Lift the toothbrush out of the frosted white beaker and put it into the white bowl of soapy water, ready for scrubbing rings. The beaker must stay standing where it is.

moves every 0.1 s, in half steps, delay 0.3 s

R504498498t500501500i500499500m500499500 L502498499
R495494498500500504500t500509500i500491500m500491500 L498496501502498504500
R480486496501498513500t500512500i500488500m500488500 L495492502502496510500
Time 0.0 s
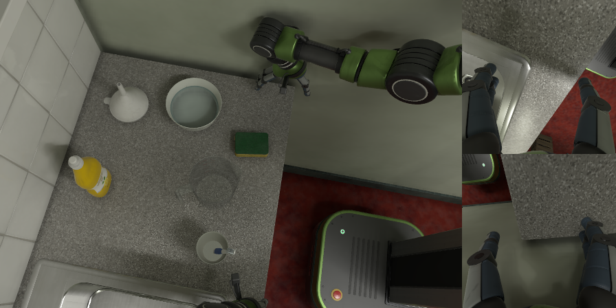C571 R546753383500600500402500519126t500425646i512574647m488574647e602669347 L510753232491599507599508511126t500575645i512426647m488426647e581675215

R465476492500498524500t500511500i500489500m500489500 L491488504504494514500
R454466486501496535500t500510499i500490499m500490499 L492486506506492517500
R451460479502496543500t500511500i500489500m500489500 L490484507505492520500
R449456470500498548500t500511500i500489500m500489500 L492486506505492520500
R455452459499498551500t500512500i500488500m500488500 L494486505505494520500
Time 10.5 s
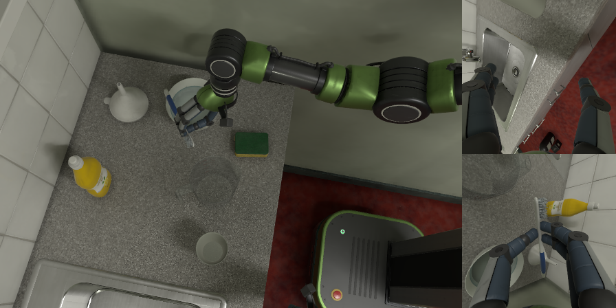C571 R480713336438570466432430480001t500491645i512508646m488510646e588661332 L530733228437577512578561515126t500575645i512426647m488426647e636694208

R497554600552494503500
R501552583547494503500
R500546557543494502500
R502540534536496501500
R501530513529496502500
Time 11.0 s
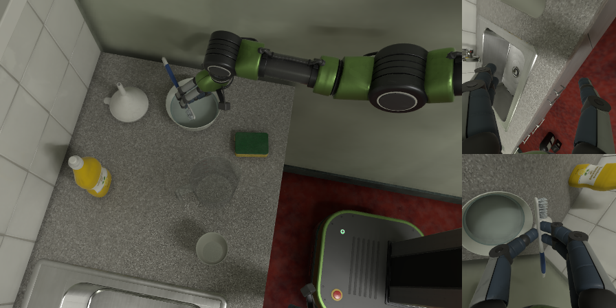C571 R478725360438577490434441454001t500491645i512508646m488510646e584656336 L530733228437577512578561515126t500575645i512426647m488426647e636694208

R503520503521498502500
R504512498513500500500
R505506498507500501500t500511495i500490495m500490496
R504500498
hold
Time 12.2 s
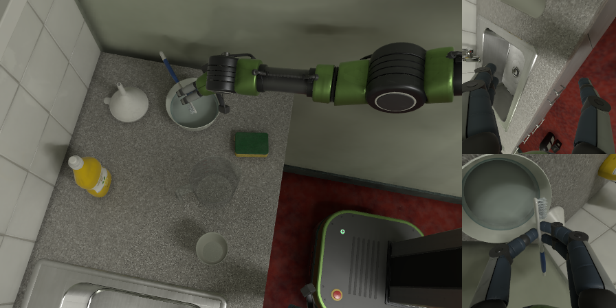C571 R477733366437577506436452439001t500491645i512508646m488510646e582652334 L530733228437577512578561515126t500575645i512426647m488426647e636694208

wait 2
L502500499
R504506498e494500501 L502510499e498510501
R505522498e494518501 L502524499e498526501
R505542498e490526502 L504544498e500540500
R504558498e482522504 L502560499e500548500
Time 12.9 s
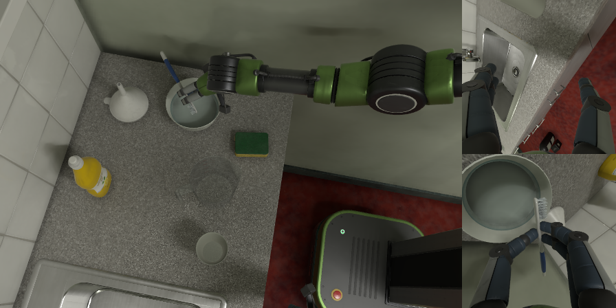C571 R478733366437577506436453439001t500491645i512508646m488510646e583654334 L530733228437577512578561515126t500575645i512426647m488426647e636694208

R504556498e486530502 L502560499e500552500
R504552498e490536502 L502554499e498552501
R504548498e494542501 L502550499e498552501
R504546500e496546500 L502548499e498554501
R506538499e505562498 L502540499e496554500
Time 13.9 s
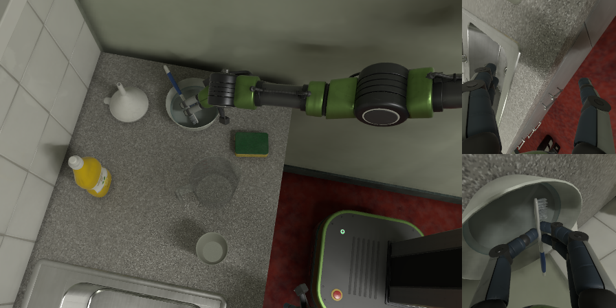C571 R478750366437577506436453439001t500491645i512508646m488510646e582670334 L530751228437577512578561515126t500575645i512426647m488426647e636711208

hold
Rt500508497i500494498m500493497
Rt500502499i500498499m500498499
Rt500499500i500501500m500501500
Rt500498500i500502500m500502500
Rt500497500i500503500m500504500
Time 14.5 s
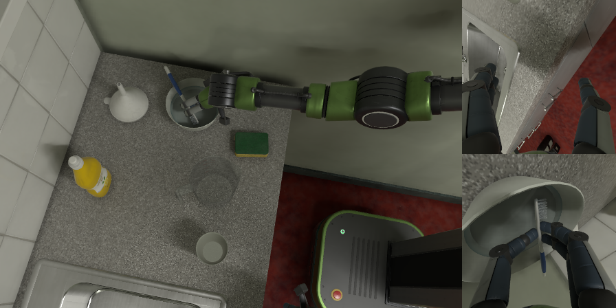C571 R478751366437577506436453439001t500491645i512508646m488510646e583672334 L530751228437577512578561515126t500575645i512426647m488426647e636712208

Rt500496500i500504500m500505500
Rt500492500i500508500m500507500
hold
hold
hold
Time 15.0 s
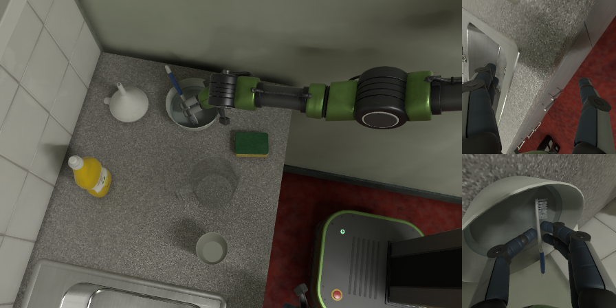C571 R478751366437577506436453439007t500488645i512511646m488512646e583672334 L530751228437577512578561515126t500575645i512426647m488426647e636712208

R506494499t500499500
R513478499
R525458497
R540434495i500501500
R554414493
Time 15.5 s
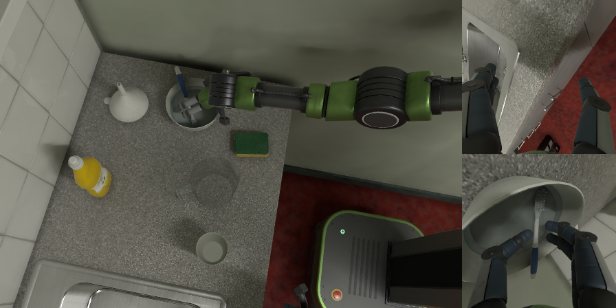C571 R478751366437577506436453439021t500480645i512518646m488519646e583672333 L530751228437577512578561515126t500575645i512426647m488426647e636712208

R565398492500500500500
R568394491
R567398492
R558410493
R547428496
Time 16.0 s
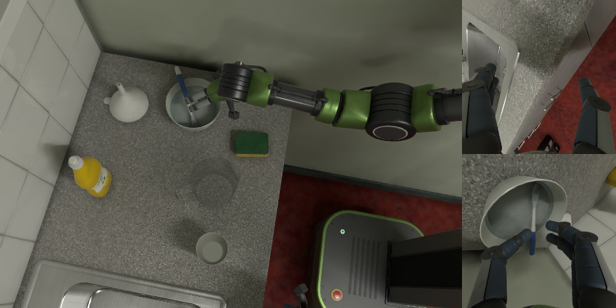C571 R484740365437577506436453439022t500480645i512519646m488519646e594685331 L530751228437577512578561515126t500575645i512426647m488426647e636712208

R536446497
R523466498
R513482499
R506492499
hold
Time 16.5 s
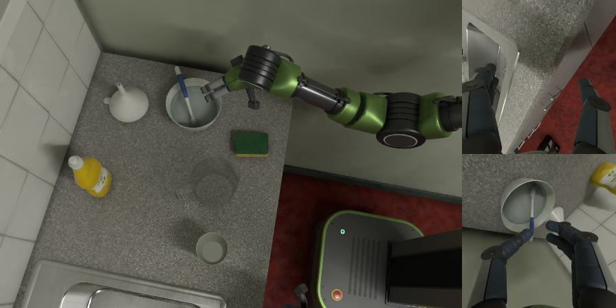C571 R496721364437577506436453439022t500480645i512519646m488519646e602692330 L530751228437577512578561515126t500575645i512426647m488426647e636712208

hold
hold
hold
hold
R500498500
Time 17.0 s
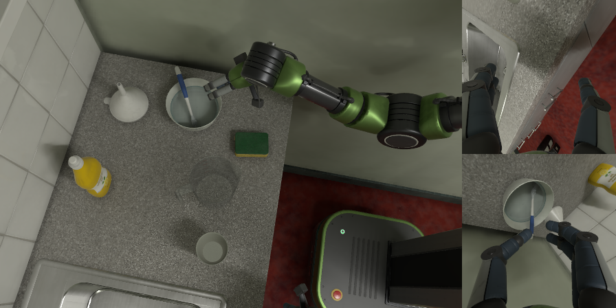C571 R497720364437577506436453439022t500480645i512519646m488519646e602693330 L530751228437577512578561515126t500575645i512426647m488426647e636712208

hold
hold
hold
hold
R502498499
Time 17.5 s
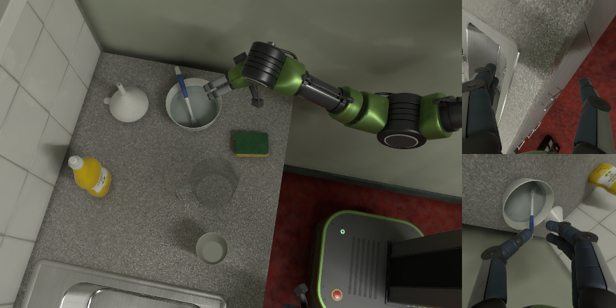C571 R497719364437577506436453439022t500480645i512519646m488519646e602692330 L530751228437577512578561515126t500575645i512426647m488426647e636712208

hold
hold
hold
hold
hold
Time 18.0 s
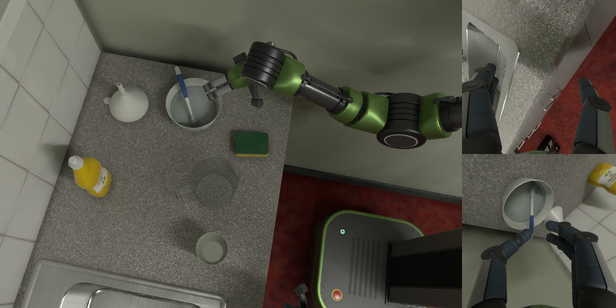C571 R497719364437577506436453439022t500480645i512519646m488519646e602692330 L530751228437577512578561515126t500575645i512426647m488426647e636712208

hold
hold
hold
hold
hold
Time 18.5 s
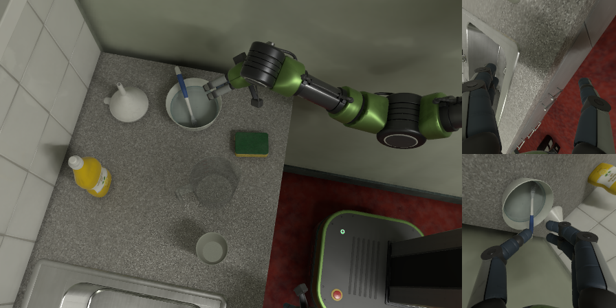C571 R497719364437577506436453439022t500480645i512519646m488519646e602692330 L530751228437577512578561515126t500575645i512426647m488426647e636712208

hold
hold
hold
hold
hold
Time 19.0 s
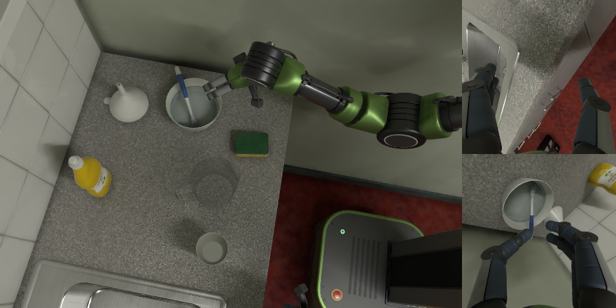C571 R497719364437577506436453439022t500480645i512519646m488519646e602692330 L530751228437577512578561515126t500575645i512426647m488426647e636712208

done
